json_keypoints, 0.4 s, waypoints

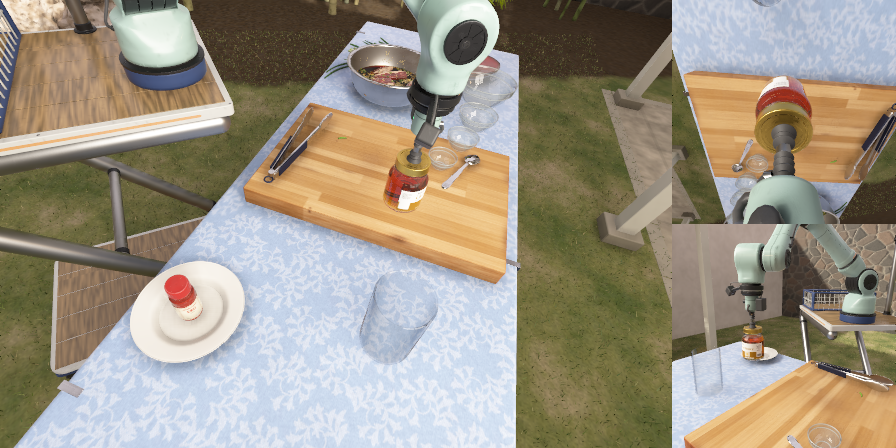R 584 -570 274, 0 0 -100, -89 45 0, 0. Camera 254 -901 626, 33 55 -77, 90 -43 8
{"arm": {"points": [584.5, -569.9, 393.7, 593.3, -574.8, 273.7, 575.4, -565.7, 273.7]}}

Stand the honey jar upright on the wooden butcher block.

{"arm": {"points": [637.9, -476.4, 343.5, 646.8, -481.1, 223.5, 629.0, -472.0, 223.5]}}
